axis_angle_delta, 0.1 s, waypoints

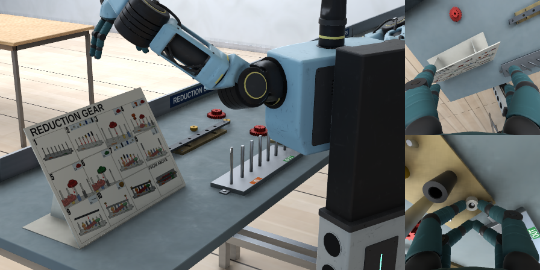R 453 -219 28, 5 16 -99, -96 26 0, 14, tips 19 -16 130, 19 14 131, -19 6 128, -19 -6 128. L 431 381 388, 0 0 -100, 0 -100 0, 112, tips 19 66 131, 19 -66 131, -19 -66 131, -19 66 131. Base. Camera -1076 1028 733, 81 -48 -34, -51 -86 0

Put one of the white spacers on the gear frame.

right position: -0.1 0.1 3.8; rotation: 0.80 0.31 -0.51 0.6; gripper: 0.1; thumb: 0.0 1.4 -0.5; index: 0.0 -2.3 -1.1; middle: 0.0 -1.3 -0.7; ring: 0.0 1.3 -0.7
left position: 0.0 0.0 0.0; rotation: 0.15 -0.99 0.03 0.1
base: 0.0 0.1 -0.1
